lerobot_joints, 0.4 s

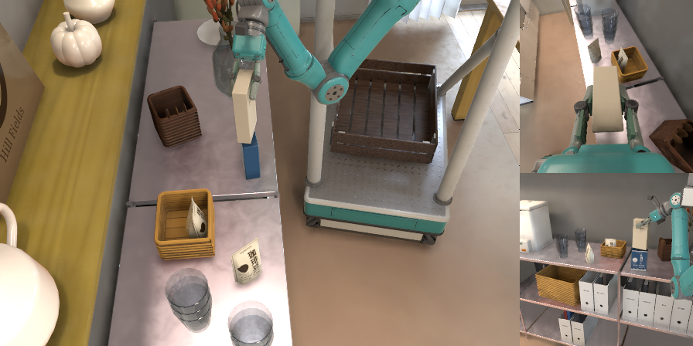R joints 56 32 122 46 -110 -23, 755 -398 277, 81 1 -59, 2 -100 1, 34. Camera 1607 -147 1058, -61 -16 -77, -20 98 -4
{"j1.pos": 56.4, "j2.pos": 32.4, "j3.pos": 122.3, "j4.pos": 46.1, "j5.pos": -110.0, "j6.pos": -23.2, "grip.pos": 36}

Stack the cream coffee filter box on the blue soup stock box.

{"j1.pos": 56.3, "j2.pos": 31.1, "j3.pos": 122.4, "j4.pos": 45.5, "j5.pos": -109.1, "j6.pos": -24.2, "grip.pos": 34}
